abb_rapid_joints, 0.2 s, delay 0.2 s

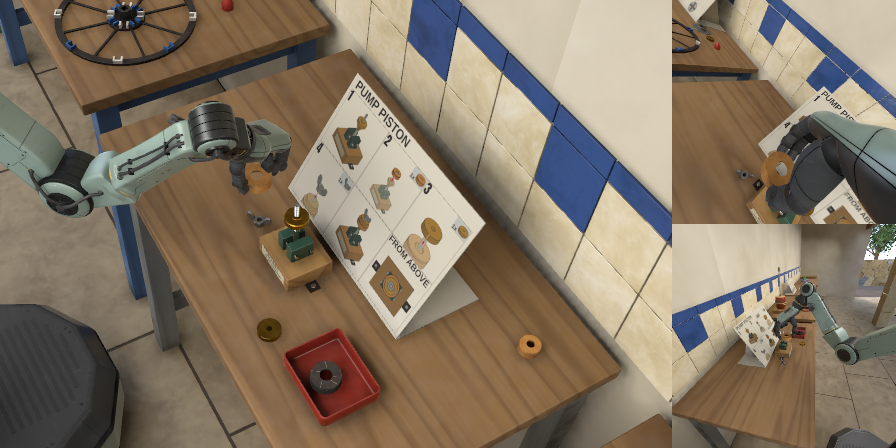R joints 45 36 98 35 -112 -43, 575 -323 194, -1 0 -100, 95 33 0, 51, tips 20 20 148, 31 90 150, 8 89 150, -13 51 67. Torso joints 643. Base. Camera 34 -1309 1469, 37 50 -78, 84 -54 5
MoveAbsJ [44.7,36.4,97.9,35.5,-111.8,-43.4], vmax, fine, tool0;
g_MoveTo 50.7;
Set_thumb [19.6,19.7,148.4];
Set_index [31.2,89.9,150.4];
Set_middle [8.0,89.1,149.9];
Set_ring [-13.5,51.4,67.3];
Set_torso [642.9];
Set_base [0.0,0.0,0.0];

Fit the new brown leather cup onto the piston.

MoveAbsJ [47.8,48.4,75.6,37.9,-108.8,-58.2], vmax, fine, tool0;
g_MoveTo 36.0;
Set_thumb [20.2,31.9,146.8];
Set_index [30.5,83.4,149.6];
Set_middle [7.9,82.5,148.4];
Set_ring [-13.4,50.6,67.9];
Set_base [0.1,0.0,0.0];
